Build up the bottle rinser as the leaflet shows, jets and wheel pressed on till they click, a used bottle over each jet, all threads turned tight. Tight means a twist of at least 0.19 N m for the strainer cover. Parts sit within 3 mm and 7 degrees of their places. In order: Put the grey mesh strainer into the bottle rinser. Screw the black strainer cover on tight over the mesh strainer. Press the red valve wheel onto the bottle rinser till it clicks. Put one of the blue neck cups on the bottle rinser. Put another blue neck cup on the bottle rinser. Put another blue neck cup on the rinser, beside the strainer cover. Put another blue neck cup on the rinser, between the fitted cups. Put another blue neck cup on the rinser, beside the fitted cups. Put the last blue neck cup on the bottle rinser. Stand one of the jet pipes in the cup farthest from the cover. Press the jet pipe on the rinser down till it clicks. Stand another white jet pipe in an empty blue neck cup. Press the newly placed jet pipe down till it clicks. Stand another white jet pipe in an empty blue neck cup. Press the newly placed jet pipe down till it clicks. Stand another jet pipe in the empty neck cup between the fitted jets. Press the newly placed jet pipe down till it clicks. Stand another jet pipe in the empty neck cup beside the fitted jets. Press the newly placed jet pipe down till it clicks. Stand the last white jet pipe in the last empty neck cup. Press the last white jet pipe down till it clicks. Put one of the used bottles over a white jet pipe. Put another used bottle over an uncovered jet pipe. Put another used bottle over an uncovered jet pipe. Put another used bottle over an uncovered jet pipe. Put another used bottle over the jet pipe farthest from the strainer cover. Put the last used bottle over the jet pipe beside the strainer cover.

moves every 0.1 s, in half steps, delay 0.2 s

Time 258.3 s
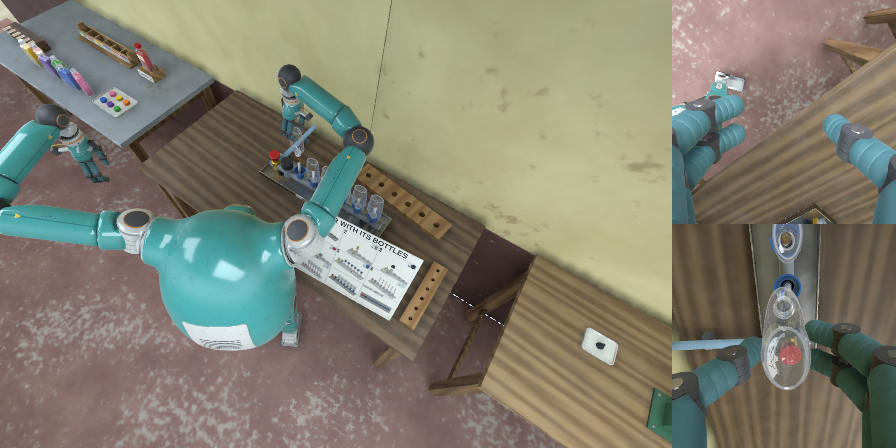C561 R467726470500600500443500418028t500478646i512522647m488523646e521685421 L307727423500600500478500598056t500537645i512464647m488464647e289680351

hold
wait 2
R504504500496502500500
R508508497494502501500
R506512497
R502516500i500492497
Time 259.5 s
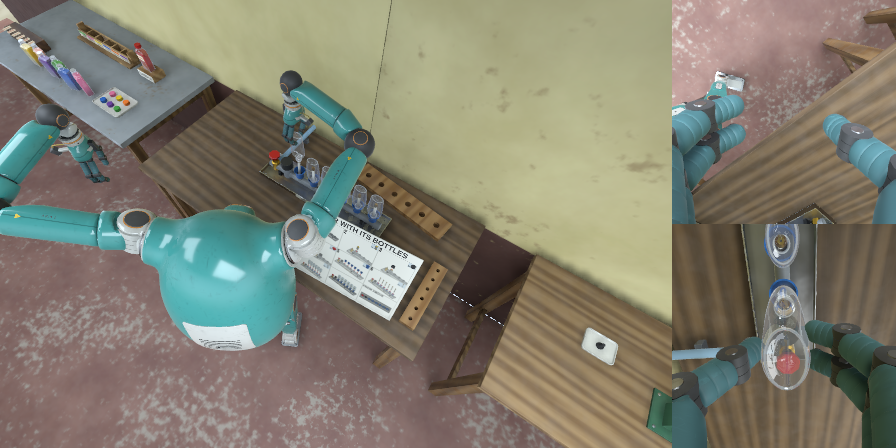C561 R468733470500600498443498418028t500478646i512522646m488523646e522689421 L307727423500600500478500598056t500537645i512464647m488464647e289680351

R500580500
R500564500
R500544498
R500522500500500500500
hold
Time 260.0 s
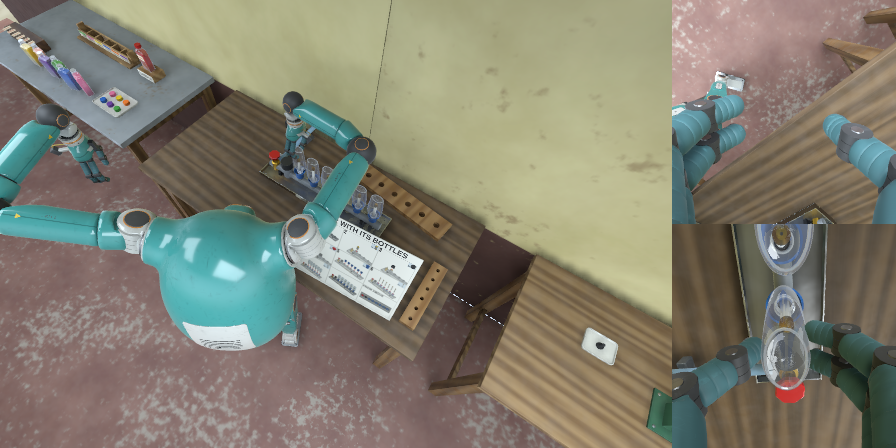C561 R468753470500600498443498418028t500478646i512522646m488523646e524697422 L307727423500600500478500598056t500537645i512464647m488464647e289680351

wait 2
Rt500504499i500496499m500496499
Rt500499500i500499500m500499500
Rt500498500i500501500m500502500
Rt500498500i500503500m500503500
hold
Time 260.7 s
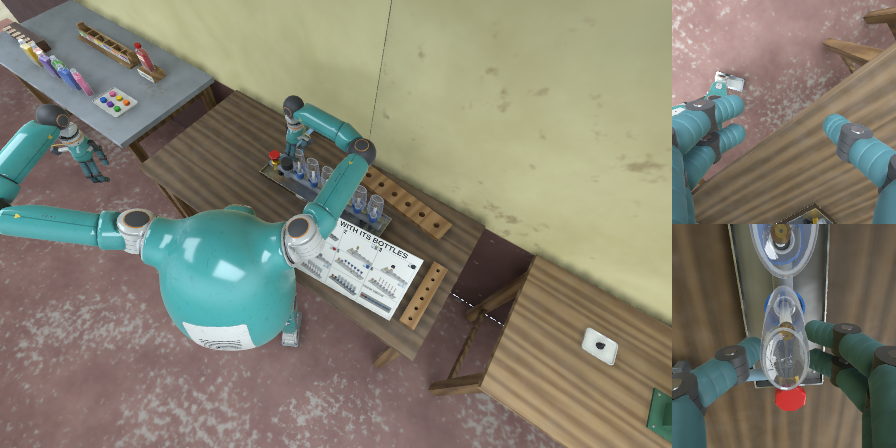C561 R468754470500600498443498418031t500475646i512523646m488524646e524698422 L307727423500600500478500598056t500537645i512464647m488464647e289680351

hold
R500492500t500492500i500508500m500508500
R500476500t500483499i500516500m500516500
R500454500t500476499i500523500m500523500
R500434498t500474499i500527500m500527500
R502426482t500481500m500519500
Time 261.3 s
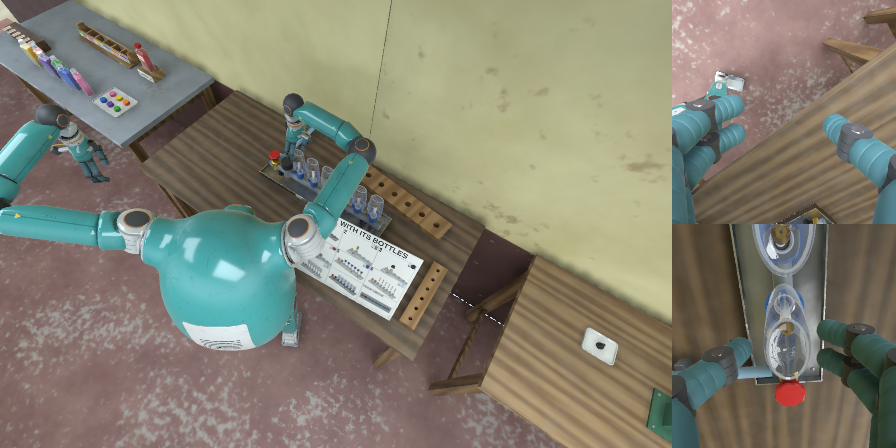C561 R468750470500600498443498418062t500460645i512538647m488539647e524696422 L307727423500600500478500598056t500537645i512464647m488464647e289680351

R506432455t500489500e520458476
R512444431
R515456418502500500500
R514466414
R513470418
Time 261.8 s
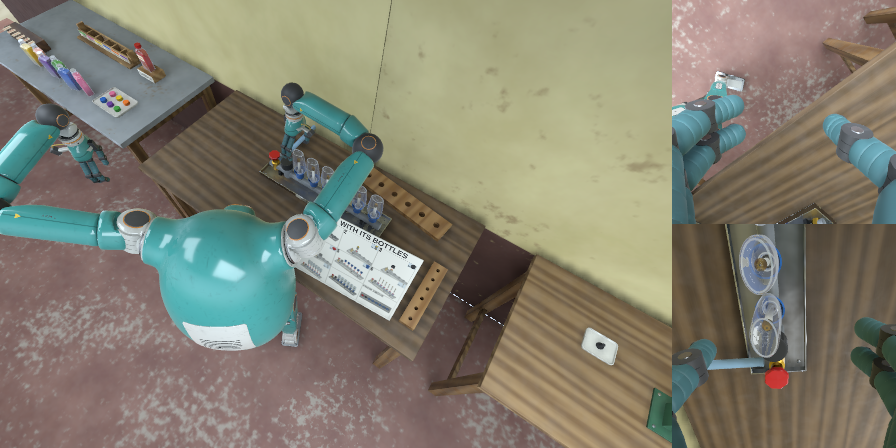C561 R470733457500600499443499418099t500441645i512558646m488557647e530686415 L307727423500600500478500598056t500537645i512464647m488464647e289680351

R510474431500500500500
R507480449
R505488469
R503496488
hold
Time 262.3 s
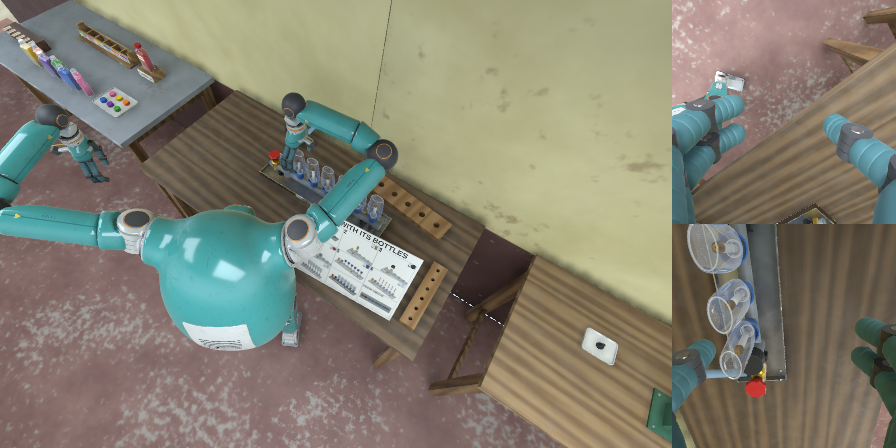C561 R472727440500600500443500418100t500441645i512558646m488558647e538683407 L307727423500600500478500598056t500537645i512464647m488464647e289680351

hold
hold
hold
R500500500
hold
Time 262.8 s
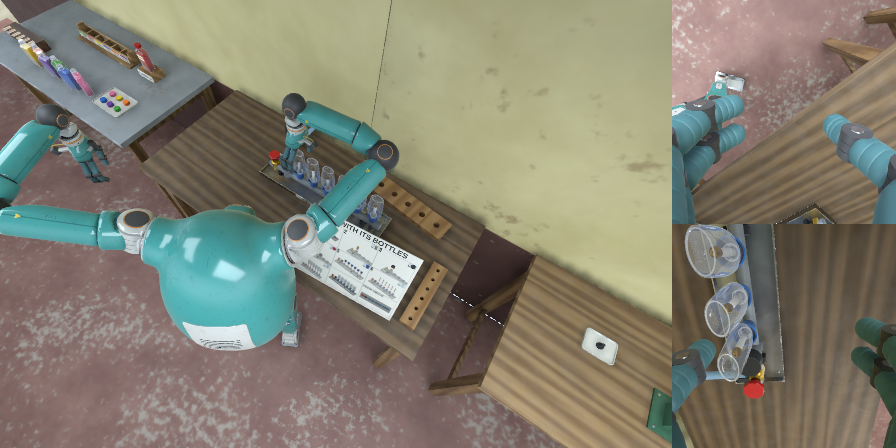C561 R473727440500600500443500418100t500441645i512558646m488558647e538683407 L307727423500600500478500598056t500537645i512464647m488464647e289680351

hold
hold
hold
hold
hold
